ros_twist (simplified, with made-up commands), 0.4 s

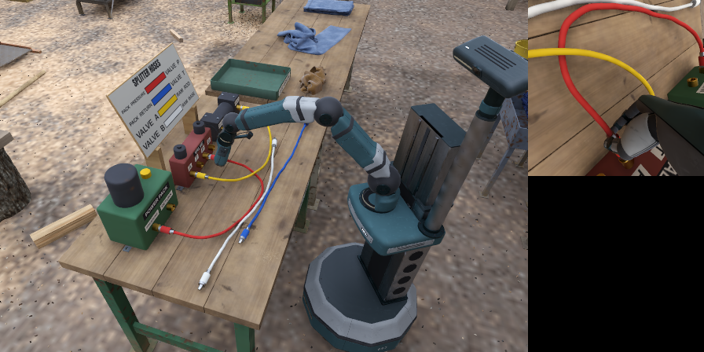R 611 -353 878, 6 -71 -70, 47 64 -61, 1, tips 15 36 124, 17 59 125, 6 45 62. Base. Camera 715 839 1872, -18 -71 -68, -97 24 0

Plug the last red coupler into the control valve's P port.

twist: {linear: {x: 0.031, y: -0.024, z: 0.004}, angular: {x: 0.00, y: 0.00, z: 0.00}}
gripper: {position: 0.000}
thumb: {thumb_x: 0.000, thumb_y: 0.000, thumb_z: 0.000}
index: {index_x: 0.000, index_y: 0.000, index_z: 0.000}
middle: {middle_x: 0.000, middle_y: 0.000, middle_z: 0.000}
cmd_vel: {linear: {x: 0.000, y: 0.000}, angular: {z: 0.000}}
